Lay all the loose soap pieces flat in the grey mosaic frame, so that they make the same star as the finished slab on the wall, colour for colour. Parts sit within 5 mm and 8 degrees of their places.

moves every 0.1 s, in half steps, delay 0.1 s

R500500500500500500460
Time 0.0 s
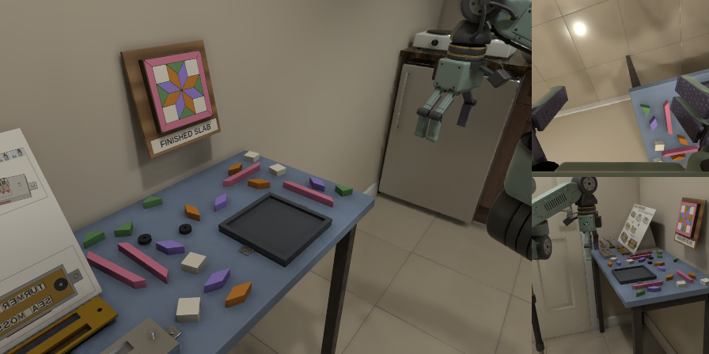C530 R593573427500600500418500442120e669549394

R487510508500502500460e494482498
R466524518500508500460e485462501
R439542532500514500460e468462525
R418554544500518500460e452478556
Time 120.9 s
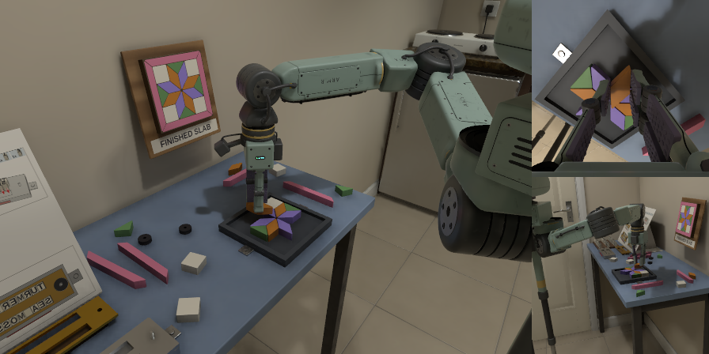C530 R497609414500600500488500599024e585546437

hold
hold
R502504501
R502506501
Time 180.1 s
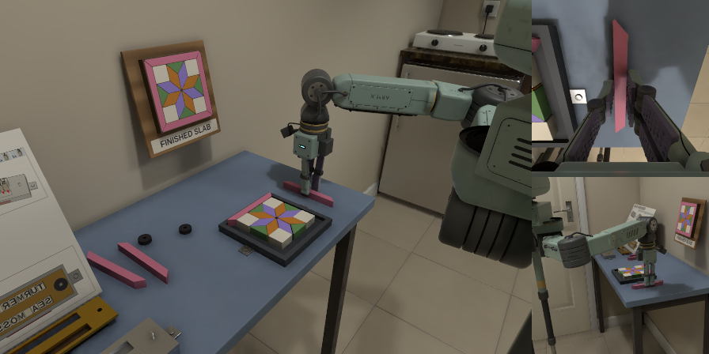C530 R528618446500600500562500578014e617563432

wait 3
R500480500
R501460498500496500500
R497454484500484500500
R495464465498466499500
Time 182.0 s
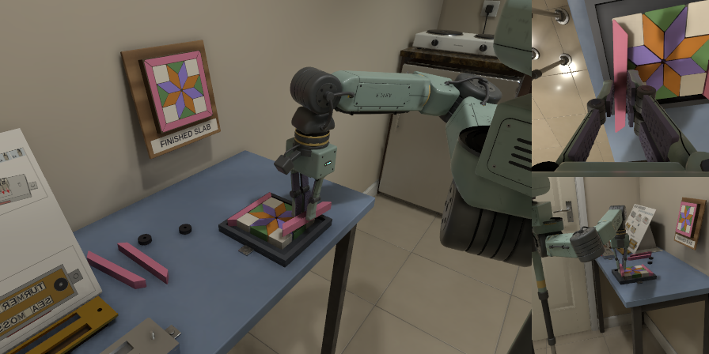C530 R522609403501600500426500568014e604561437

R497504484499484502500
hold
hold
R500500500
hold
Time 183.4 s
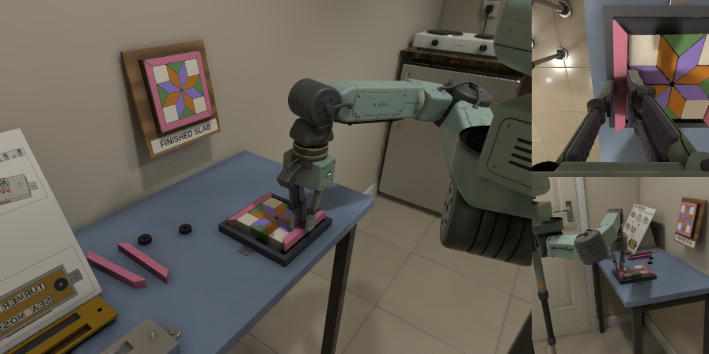C530 R521613401500600500422500562014e603563437

R500506500
R500502500
hold
hold
R500500500500500500510
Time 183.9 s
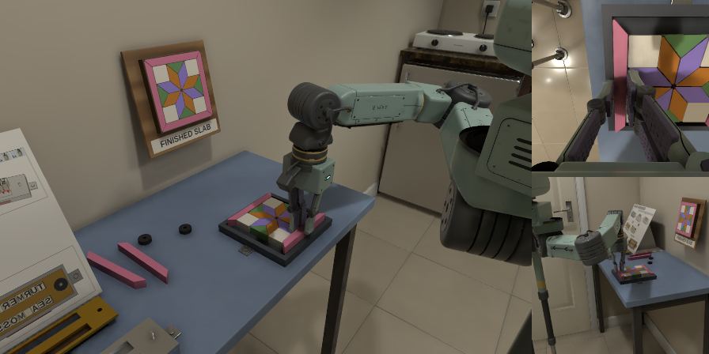C530 R521614401500600500422500562014e603564437

R500500500501500498508
hold
R500500500500500500500
hold
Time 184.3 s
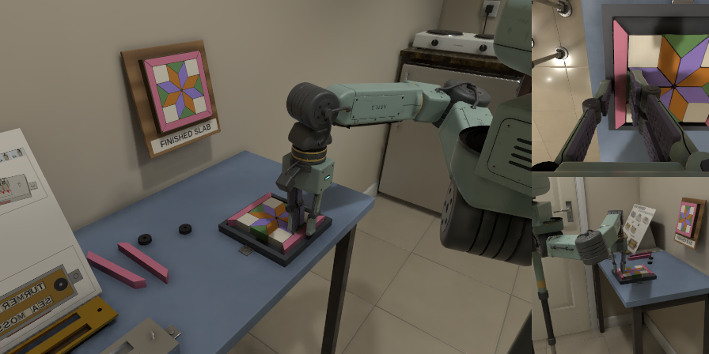C530 R521614401500600500422500562022e602564438

hold
R500492500500500500505
R496484499500496500500
R471482492500482500500
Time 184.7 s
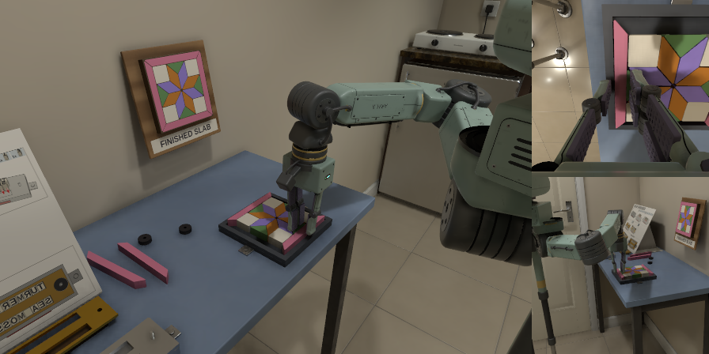C530 R520612401500600500421500561027e602563437

R441490487500466500500
R406494477500446500500
R383498471500430500500
R370498467500422500500
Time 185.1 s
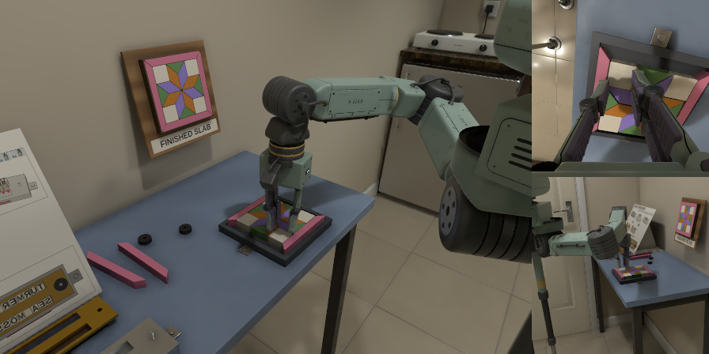C530 R500611396501600500403501524027e582562441

R368500466500420500500
R370500467499422502500
R368500466501420503500
R368502466501420503500
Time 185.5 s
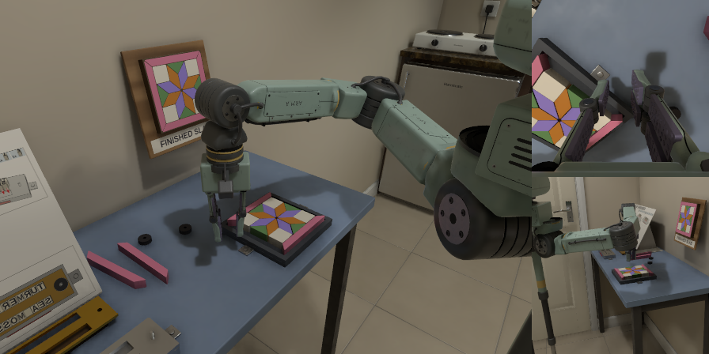C530 R474610389501600500405501470027e552563438

R370502467501422503500
R375504469499426502500
R391506474499434502500
R412508479501446503500
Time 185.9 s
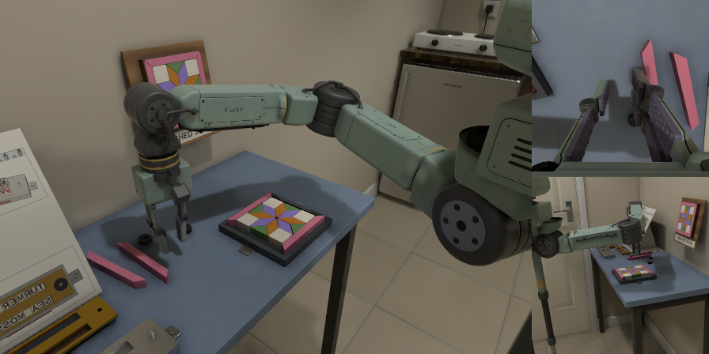C530 R452611384502600499427501432027e529564427

R441510487501464503500
R470508494501482503500
hold
hold
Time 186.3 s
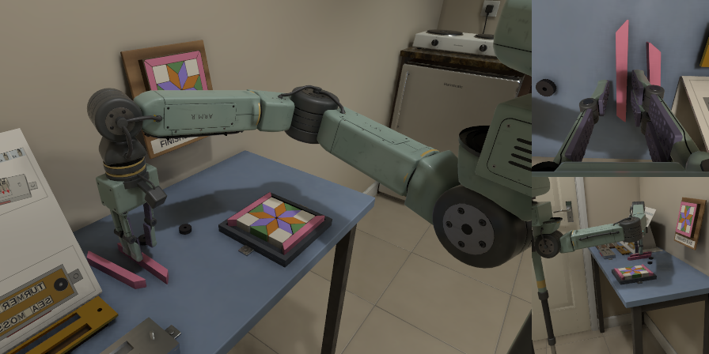C530 R444613382501600500440501420027e523564423

R502500501499500502500
hold
R500502500
R501510498
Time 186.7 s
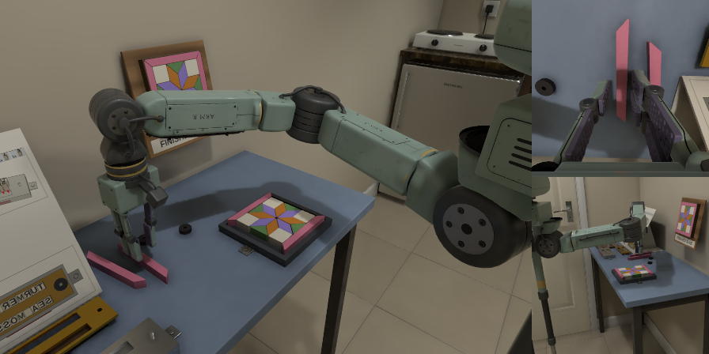C530 R444613382500600500440500420027e524564423

R501522496
R501528498
R500524500
R502514501
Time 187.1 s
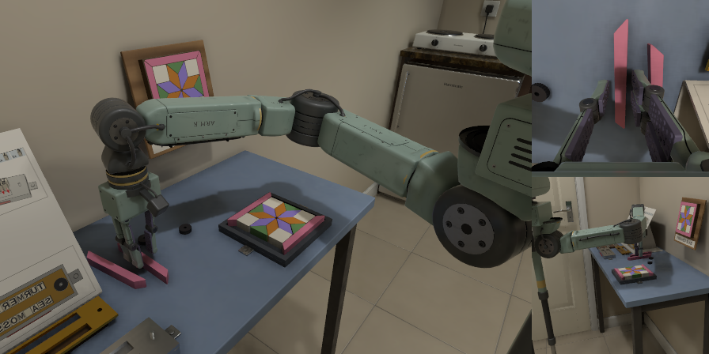C530 R445618381500600500440500420027e524567424

hold
hold
hold
R498500499500500500481
hold
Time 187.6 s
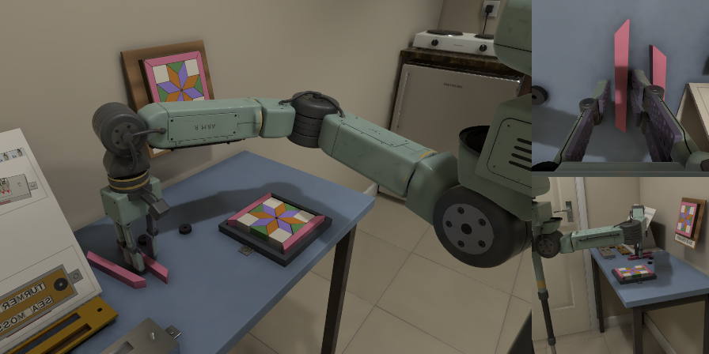C530 R445618381500600500440500420027e524567424

R500500500
hold
hold
hold
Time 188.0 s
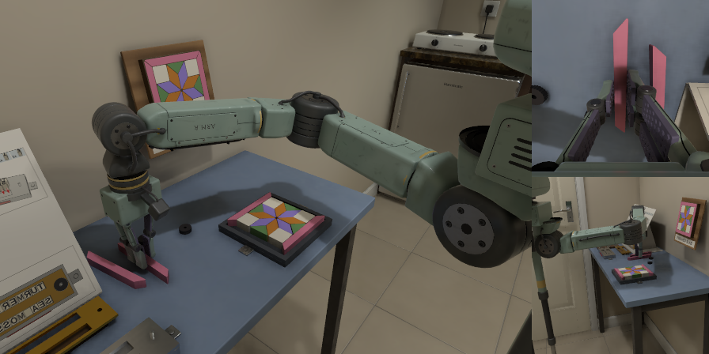C530 R445618381500600500440500420014e524567424

hold
hold
R500480500e502498501
R502458501
R513446504
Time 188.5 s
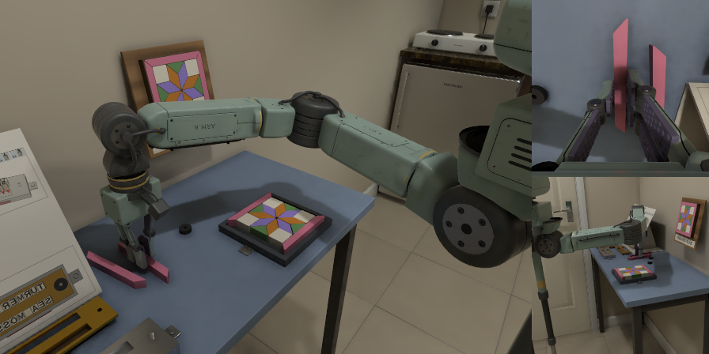C530 R445614382500600500440500420014e524566424

R532444511500502500500
R564452522e563454534
R593458531e587452544
R611472535e602472549
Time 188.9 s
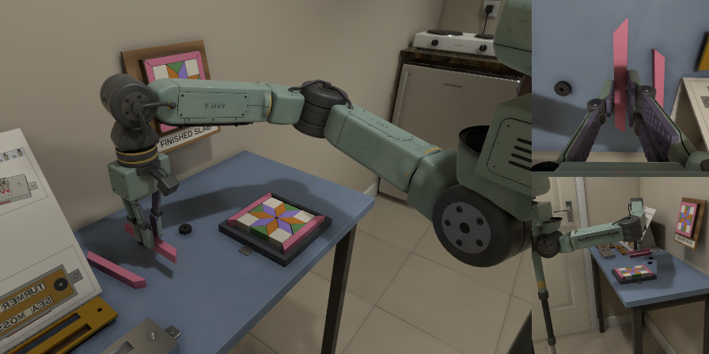C530 R454605385499600500439500421014e534558429

R618486538
R618498538499502497500
R618506538e621494534
R611516535e621480522
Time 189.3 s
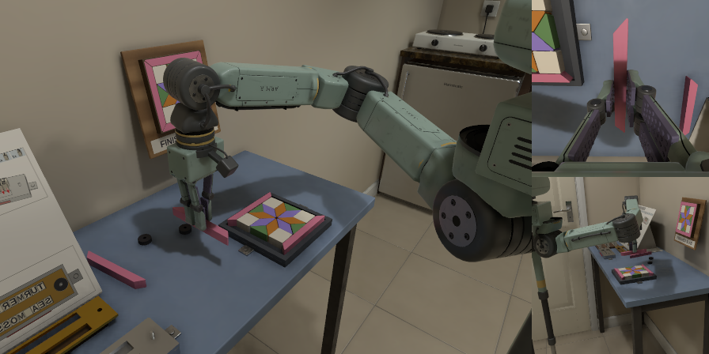C530 R480603393499600500438499421014e558557438

R599526531
R573532522499502497500
R542530514
R519520506
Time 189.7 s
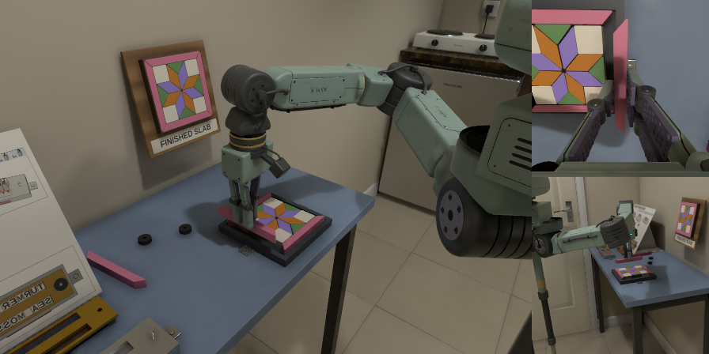C530 R495607397499600500438499422014e575557440

hold
hold
hold
R500502500
R501504498
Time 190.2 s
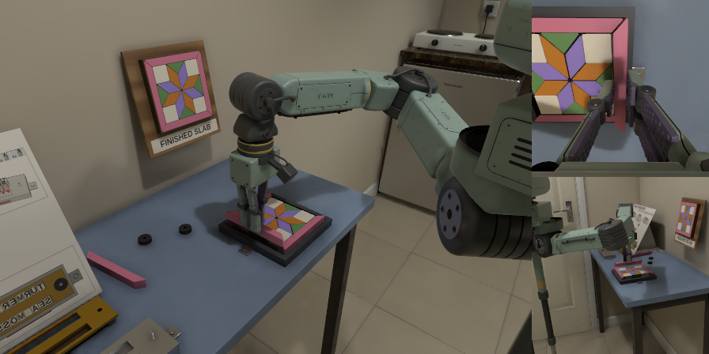C530 R496609398500600500438500422014e576558440

R501508498
R501510498
R500512500
R501510503
